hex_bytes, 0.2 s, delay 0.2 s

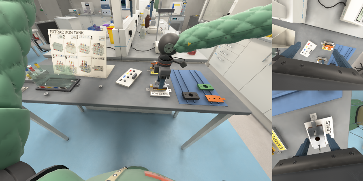R 137 335 408, 0 100 0, -6 0 -100, 58. L 32 53 745, 0 100 0, 100 0 -7, 110. Base. Camera 389, 0 69 72, 100 0 0

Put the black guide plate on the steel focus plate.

8278176B280080080079B800800800800800800000800800800
